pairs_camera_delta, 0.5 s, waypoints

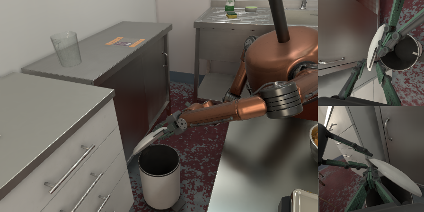R 43 138 1166, -86 48 -16, -40 -45 80, 0. L -1 140 1124, -58 41 70, 54 84 -4, 39. Camera 1316, -6 -83 -56

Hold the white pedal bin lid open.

R: position x=+0 y=+0 z=+0 rotation rx=-0.1 ry=+0.0 rz=+0.2 grip=+1 | L: position x=-1 y=+0 z=+0 rotation rx=+0.0 ry=+0.0 rz=+0.1 grip=-39
